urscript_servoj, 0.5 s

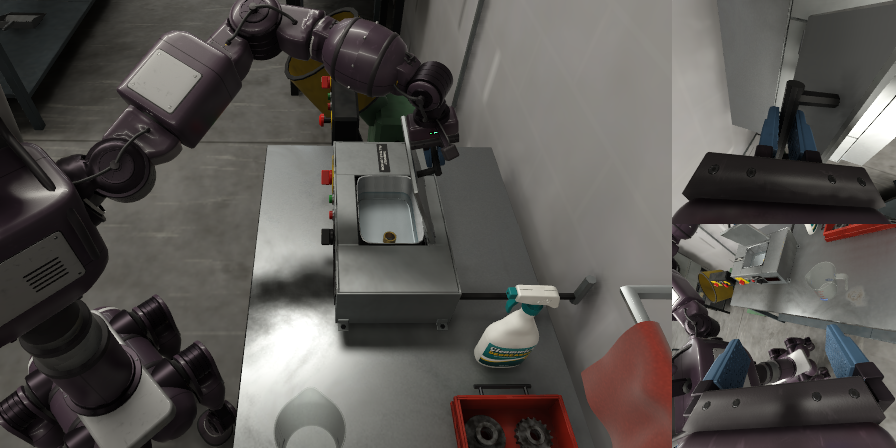R joints 73 48 -14 113 -69 85 22, 494 -86 484, -1 81 -59, 86 -29 -41, 94. L joints 62 118 -70 84 -72 69 -61, 434 746 298, 17 16 -97, -69 -69 -24, 15. Torso joints 250. Camera 790 53 962, -43 48 -77, 72 69 3
servoj([1.2742, 0.8464, -0.2524, 1.9689, -1.2045, 1.4861, 0.3860]) # right
rq_move(0) # right
servoj([1.0790, 2.0558, -1.2202, 1.4730, -1.2558, 1.2112, -1.0589]) # left
rq_move(214) # left
set_torso([0.250])

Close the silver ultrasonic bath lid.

servoj([1.2763, 0.8461, -0.2533, 1.9680, -1.2055, 1.4862, 0.3866]) # right
servoj([0.9818, 2.3212, -1.3682, 2.0017, -1.4717, 0.7723, -0.7167]) # left
rq_move(221) # left
